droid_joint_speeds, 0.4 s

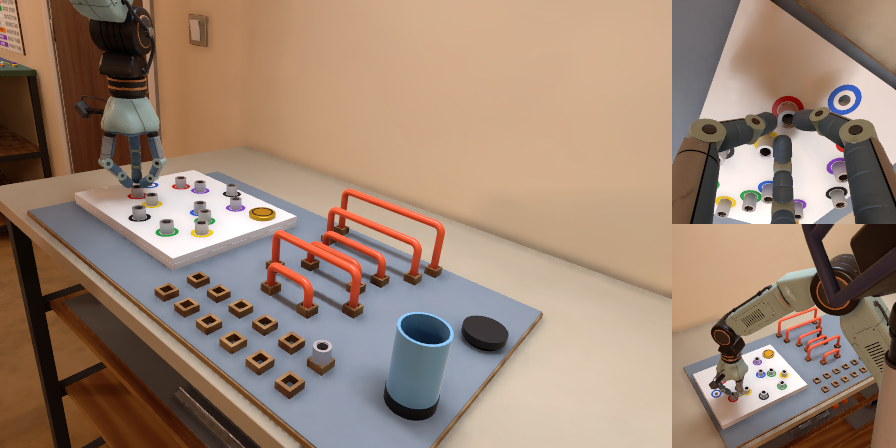R joints -31 29 96 -6 46 35, 432 271 64, 1 0 -100, 100 1 1, 17, tips 0 -16 144, 16 9 146, -14 6 144. Torso joints 256. Base. Camera 51 -501 362, 72 57 -40, 65 -75 9

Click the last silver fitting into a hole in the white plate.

[0.33, -0.36, 0.40, 0.06, -0.06, -0.37, 0.72, 0.000, -0.022, 0.004, 0.018, 0.010, 0.002, -0.020, 0.014, 0.004, 0.000, 0.000, 0.000, 0.000]
